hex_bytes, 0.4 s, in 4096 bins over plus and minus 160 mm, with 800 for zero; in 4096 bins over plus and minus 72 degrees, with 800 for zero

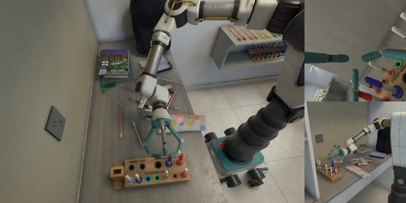R 31 534 154, 8 6 -100, 2 100 6, 29, tips 0 -21 168, 18 10 168, -18 10 168. Base. Camera 697, -2 79 61, 100 3 0

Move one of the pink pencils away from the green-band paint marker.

8CA8404DE6D59E989ED00800800800800800800800800800800800800
